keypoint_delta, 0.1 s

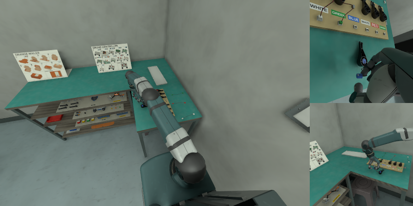R -168 690 635, -36 93 4, 76 32 -57, 10, tips 18 29 106, 18 64 108, 6 43 74. Base. Head -14 49. Camera 746, 0 75 66, 100 0 0

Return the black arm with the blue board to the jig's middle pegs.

R500496500504502497497499502t500500500i500499500m500500500 B500500500
